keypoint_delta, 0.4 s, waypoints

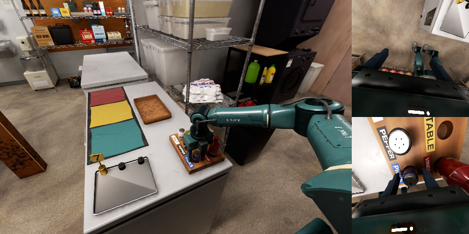R 88 514 432, 0 100 0, 91 0 41, 58. L -408 223 64, 0 100 1, 91 -1 41, 110. Base. Head -24 36. Camera 1408, 0 58 81, 100 0 0

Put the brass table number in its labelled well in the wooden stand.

R500484500495500497506500502 L500500500 B500500500
